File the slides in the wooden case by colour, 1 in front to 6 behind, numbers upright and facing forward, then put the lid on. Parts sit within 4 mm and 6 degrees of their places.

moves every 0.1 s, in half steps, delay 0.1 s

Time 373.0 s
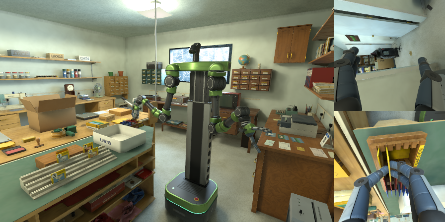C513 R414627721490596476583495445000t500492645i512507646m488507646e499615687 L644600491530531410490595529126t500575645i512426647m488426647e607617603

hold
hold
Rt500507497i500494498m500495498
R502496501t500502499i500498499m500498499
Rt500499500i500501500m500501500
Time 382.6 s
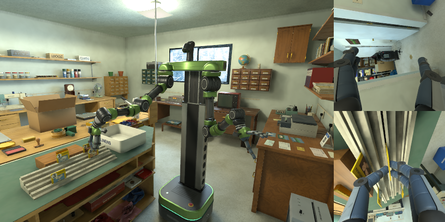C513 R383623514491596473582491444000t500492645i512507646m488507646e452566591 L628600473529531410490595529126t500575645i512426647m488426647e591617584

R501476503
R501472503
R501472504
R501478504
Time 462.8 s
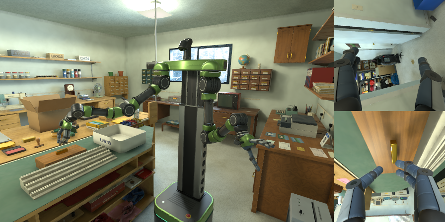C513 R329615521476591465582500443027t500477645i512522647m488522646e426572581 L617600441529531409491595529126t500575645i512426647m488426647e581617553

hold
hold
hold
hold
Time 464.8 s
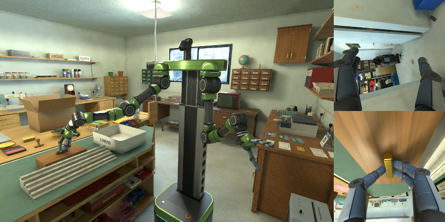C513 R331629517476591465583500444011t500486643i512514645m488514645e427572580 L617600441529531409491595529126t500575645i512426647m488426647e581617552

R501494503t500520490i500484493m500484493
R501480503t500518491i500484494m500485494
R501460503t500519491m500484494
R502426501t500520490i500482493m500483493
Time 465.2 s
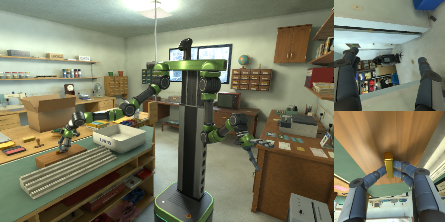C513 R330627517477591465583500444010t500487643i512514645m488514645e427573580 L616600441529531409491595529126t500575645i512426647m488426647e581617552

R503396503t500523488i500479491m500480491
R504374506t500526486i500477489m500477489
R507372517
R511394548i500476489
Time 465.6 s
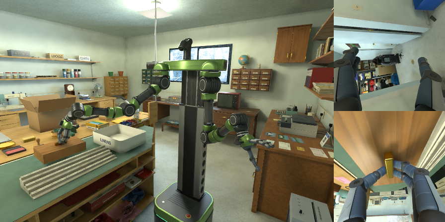C513 R331608518476591465583500444010t500487643i512514645m488514645e427572580 L617600441529531409491595529126t500575645i512426647m488426647e581617553

R519422582
R523456613
R527478625
R527492632
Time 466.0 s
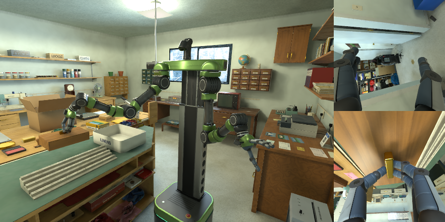C513 R334598534476591465583500444010t500487643i512514646m488514645e428581588 L617600441529531409491595529126t500575645i512426647m488426647e581617552

R529496632
R529498632500500500500
R529498632
R528498630
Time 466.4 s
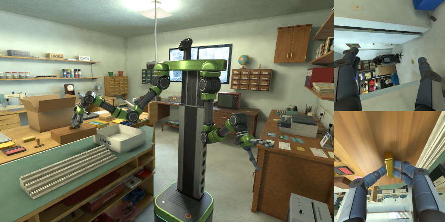C513 R338597557476590465583500444010t500487643i512514646m488514645e433591600 L617600441529531409491595529126t500575645i512426647m488426647e581617552

R528496630
R528496630
R528496630i500476487
R528494630
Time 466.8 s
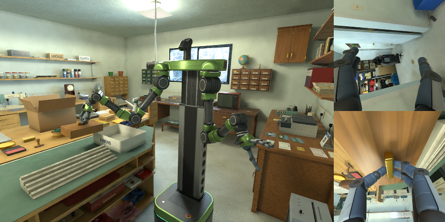C513 R343597582476590465583500444010t500487643i512514646m488514645e437598611 L617600441529531409491595529126t500575645i512426647m488426647e581617552

R530494630 L502500501
R530494630
R530496630
R528496630
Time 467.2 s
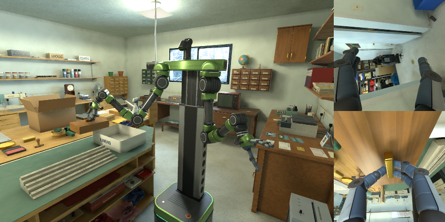C513 R347597602476590465583500444010t500487643i512514645m488514645e440602621 L616600441529531409491595529126t500575645i512426647m488426647e581617552

R528496630
R528494630
R529494628500502500500
R530494629
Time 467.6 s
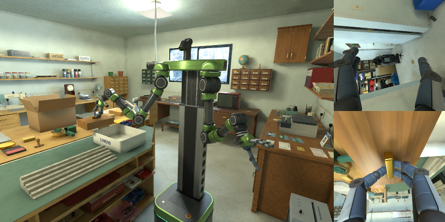C513 R351597625476590465583500444010t500487643i512514645m488514645e443604631 L616600441528531409491595529126t500575645i512426647m488426647e581617552

R530494629
R530494630
R528494630
R528494630
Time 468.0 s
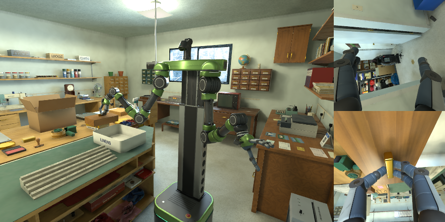C513 R356596647476590465582500443010t500487643i512514645m488514645e445604641 L616600441528531409491595529126t500575645i512426647m488426647e581617552

R529494628
R529494626t500525487i500475487m500476488
R527494619
R522496596
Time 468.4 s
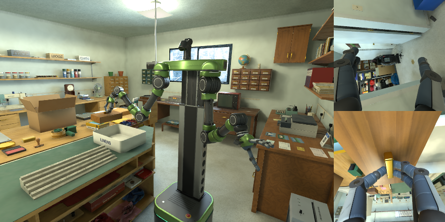C513 R360596669476590465582500443010t500487643i512513645m488514645e446603651 L616600441528531409491595529126t500575645i512426647m488426647e581617552

R517496567
R511498535
hold
hold
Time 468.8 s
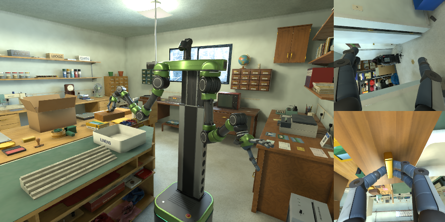C513 R362596678476591465582500443010t500487643i512513645m488514645e446602655 L616600441529531409491595529126t500575645i512426647m488426647e581617552

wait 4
R504494499
hold
hold
R504496501
hold
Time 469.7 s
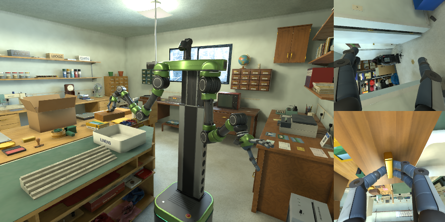C513 R362596678476591465582500443010t500487643i512513645m488514645e446602655 L616600441529531409491595529126t500575645i512426647m488426647e581617552

hold
B497502500
B488506500
B476513500
B464520501
B454526501
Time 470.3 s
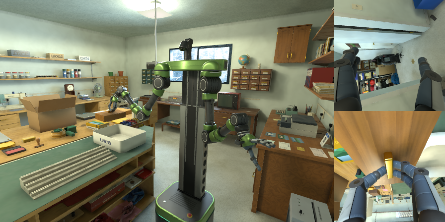C513 R367597680477591465582499443010t500487643i512513645m488514645e455602659 L622600443529531409491595530126t500575645i512426647m488426647e590617556

B447529501
B444530500
Rt500524488i500475486 B445530500
B450528500
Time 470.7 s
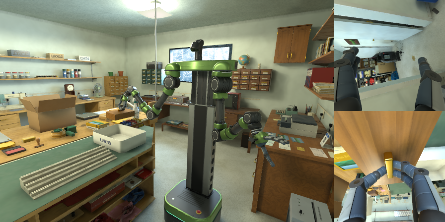C513 R392595691476590465582500443010t500487643i512513645m488514645e479602669 L647600454529531409490595529126t500575645i512426647m488426647e614617567

B457524501
B466518501
B478512500
B491505500
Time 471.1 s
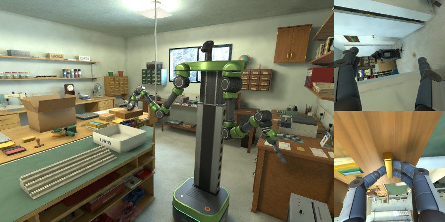C513 R410595698476590465583500443010t500486643i512513645m488513645e494602676 L666600462529531409490595529126t500575645i512426647m488426647e630617574

hold
hold
hold
hold
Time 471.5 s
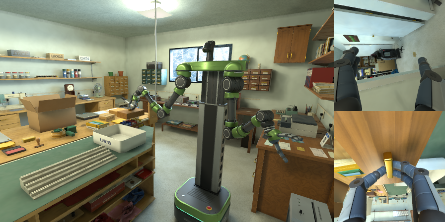C513 R409596698476591465583500444010t500486643i512513645m488513645e494602676 L665600462529531409491595529126t500575645i512426647m488426647e630617574

hold
hold
hold
hold
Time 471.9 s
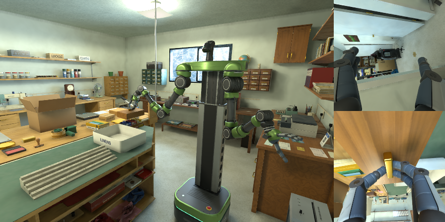C513 R411596699476591465582500443010t500486643i512513645m488513645e495602676 L666600463529531409491595529126t500575645i512426647m488426647e630617574

hold
hold
hold
hold
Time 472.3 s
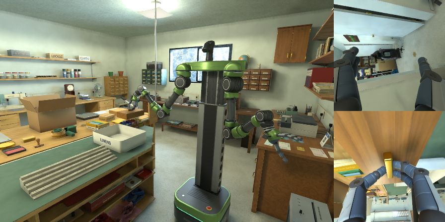C513 R410596698476591465583500443010t500486643i512513645m488513645e495602676 L666600462529531409491595529126t500575645i512426647m488426647e630617574

R505512504
R504528506
R504544508
R504546508
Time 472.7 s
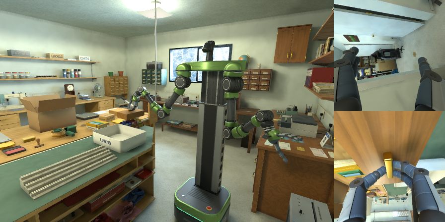C513 R410599699476591465582500443010t500486643i512513645m488513645e497603675 L666600463529531409491595529126t500575645i512426647m488426647e630617574

R504534506
R503520503
R504506501
hold
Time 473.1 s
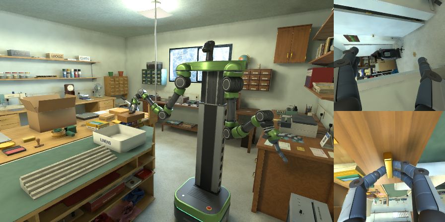C513 R410606700476591465583500444010t500486643i512513645m488513645e499605674 L666600463529531409491595529126t500575645i512426647m488426647e630617574

hold
hold
R498502506499502497500
R492512510497502495500
R490528511496500492500
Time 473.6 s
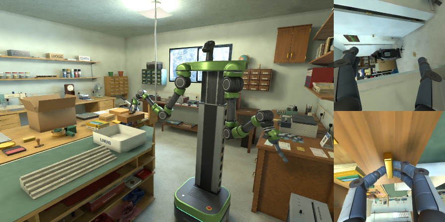C513 R410607700477591465582498443010t500486643i512513645m488513645e498604674 L666600462529531409491595529126t500575645i512426647m488426647e630617574

R492540510
R496546505
R501544503
R504534501
